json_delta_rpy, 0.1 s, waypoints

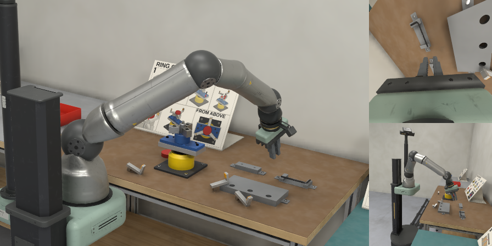R 616 -321 968, 41 1 -91, -88 25 -40, 12. Base. Camera -1106 -1050 1691, 80 50 -32, 55 -84 4

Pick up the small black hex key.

{"arm": {"position": {"x": 16.5, "y": -64.1, "z": -33.4}, "rotation": {"roll": -5.7, "pitch": -4.2, "yaw": 10.5}}, "base": {"forward": 0.0, "left": -0.1, "turn_left": 0.0}}
